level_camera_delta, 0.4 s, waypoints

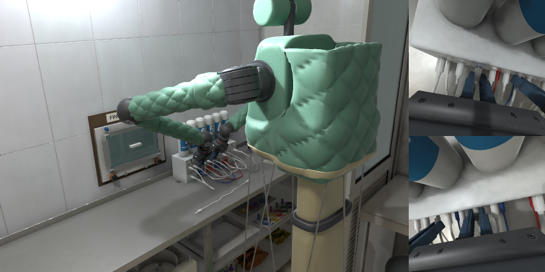R 18 776 1911, -42 89 17, 70 21 68, 12. L -52 777 1827, -14 89 43, 71 -21 67, 12. Base. Camera 880, -1 31 95, 100 4 0

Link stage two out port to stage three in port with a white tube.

R502498498500500500488 L490498510503499503488 B501500500
